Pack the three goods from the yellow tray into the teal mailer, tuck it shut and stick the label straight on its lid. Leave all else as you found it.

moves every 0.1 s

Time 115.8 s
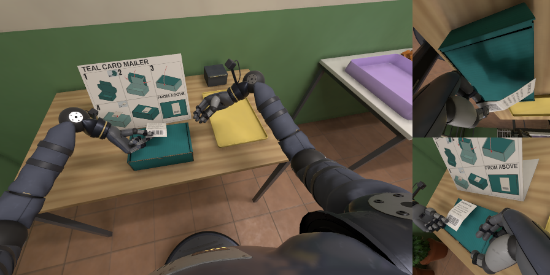C554 R492613351443541429442542570023t515530623i521566625m504570625r487568622l472570609e574610301 L448623338592516536499409541000t515459624i517449625m506455562r490457556l478458550e389603253 E485554

R479500504522480499500t500499501i500500501m500499500
R478500504522479500500t500497501i500501500m500498500
R478500504522479500500m500498500
R479500503523479500500t500499500
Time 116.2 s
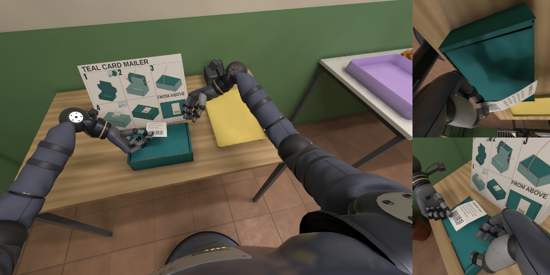C554 R484614353466565432421520558025t515527624i521567625m504568625r487568622l472570609e564604310 L448623338592516536499409541000t515459624i517449625m506455562r490457556l478458550e389603253 E485554

R479500503523479500500
R479499503522479500500
R479500502522480500500
R479501502522480500500
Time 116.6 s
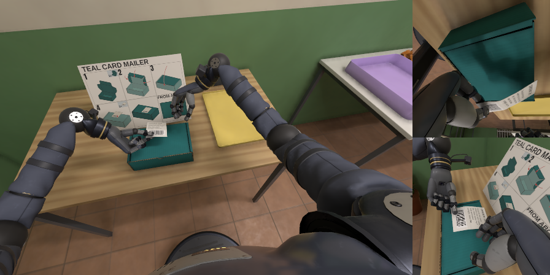C554 R475615355485585450406504534026t515526624i521567625m504568625r487568622l472570609e555598315 L448623338592516536499409541000t515459624i517449625m506455562r490457556l478458550e389603253 E485554

R480501501522479500500
R480500501522479500500
R480501501522479500500
R477502501522479500500
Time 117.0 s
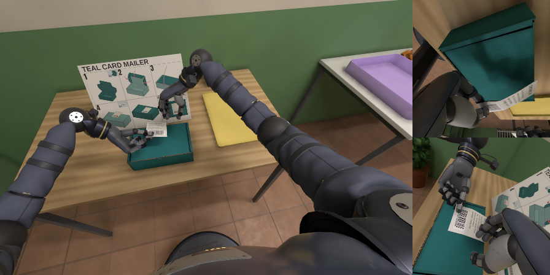C554 R467616357497598479400498503026t515526624i521567625m504568625r487568622l472570609e547593318 L448623338592516536499409541000t515459624i517449625m506455562r490457556l478458550e389603253 E485554

R473504500521480500500
R464509496516485500500
R458513494510491500500
R471509495505496500500
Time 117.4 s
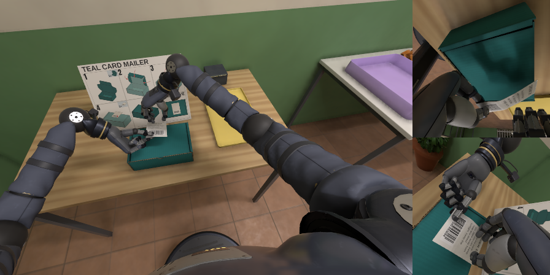C554 R451620356500600499402500482026t515526624i521567625m504568625r487568622l472570609e536590318 L448623338592516536499409541000t515459624i517449625m506455562r490457556l478458550e389603253 E485554

R490503498502499501500
hold
hold
hold
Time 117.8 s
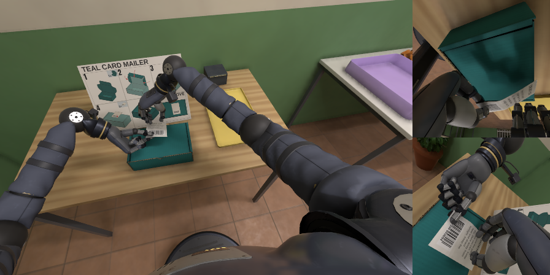C554 R450621356499600500402499482026t515526624i521567625m504568625r487568622l472570609e534590317 L448623338592516536499409541000t515459624i517449625m506455562r490457556l478458550e389603253 E485554

hold
L499500500
L499500500
hold
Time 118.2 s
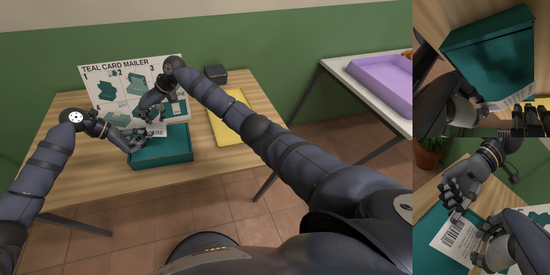C554 R450621356499600500402499482026t515526624i521567625m504568625r487568622l472570609e534591317 L448623338592516536499409541000t515459624i517449625m506455562r490457556l478458550e389603253 E485554

hold
hold
R500509500 L501507499500499500500t505488496i502513495
R500519500 L502514499500498500500
R500523500 L502516500
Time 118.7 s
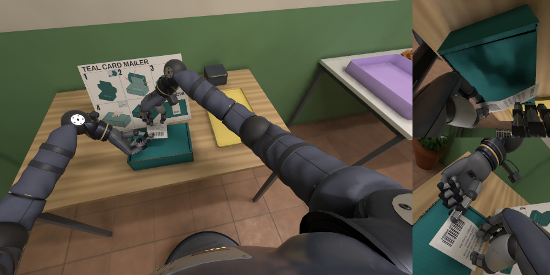C554 R450625356499600500402499482026t515526624i521567625m504568625r487568622l472570609e534592317 L448626338591516538499409541000t515459624i517450625m506455562r490457556l478458550e390605252 E485554

R500522500 L501513500
R500520499 L500508499
R500517499
R500514500 L500500500
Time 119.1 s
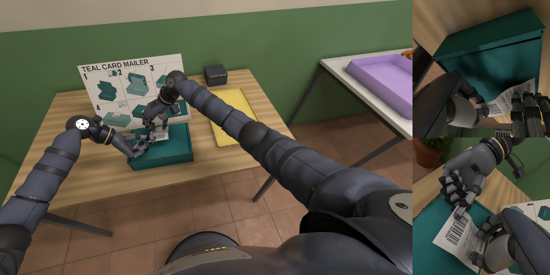C554 R450634356499600500402499482026t515526624i521567625m504568625r487568622l472570609e534595315 L448630338591515538498409541000t515460624i517450625m506455562r490457556l478458550e391606251 E485554

R500511500
R500508500
R500508500
R500507500
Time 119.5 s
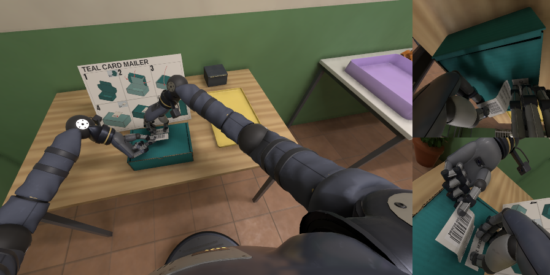C554 R450637356499600500402499482026t515526624i521567625m504567625r487568622l472570609e533596314 L448630338591516538498409541000t515460624i517450625m506455562r490457556l478458550e390606252 E485554

hold
hold
hold
hold
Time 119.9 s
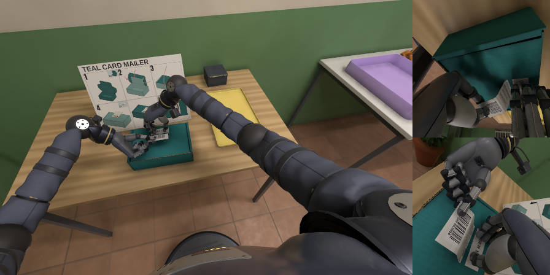C554 R450637356499600500402499482026t515526624i521567625m504567625r487568622l472570609e533596314 L448630338591516538498409541000t515460624i517450625m506455562r490457556l478458550e390606252 E485554

L500500502
Rt500501500
hold
Rm500501501
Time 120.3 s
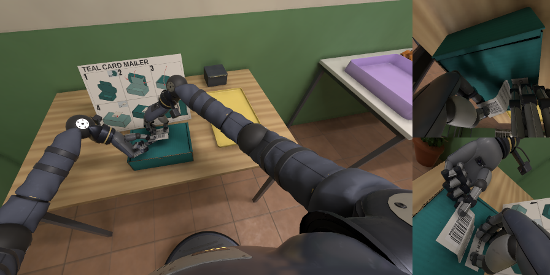C554 R450637357499600500402500482026t515526624i521567625m504567625r487568622l472570609e533596314 L448630339591516538498409541000t515460624i517450625m506455562r490457556l478458550e391606252 E485554

Rt500502501
hold
L501499501499500504500t502494498i501507497
Rm500502501 L501497501497500511500t499500500i500501500
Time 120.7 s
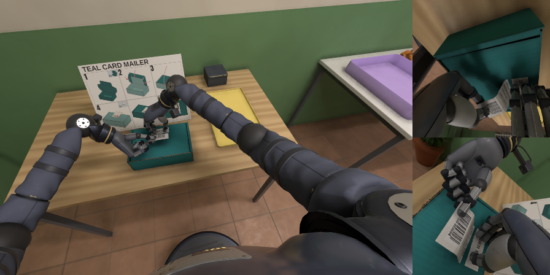C554 R450637357500600500402500482026t515526625i521567625m504567626r487568622l472570609e533596314 L449630339590520538503409542000t515460624i517449625m506455562r490457556l478458550e390605253 E485554

Rm500502500 L500496502497500512500t500502500i500499500
Rt500502499 L500497502499500507500t500503500i499497500
L500499501t501504500i499494501
Lt500506500i498486501m500501503r500501502l500501501
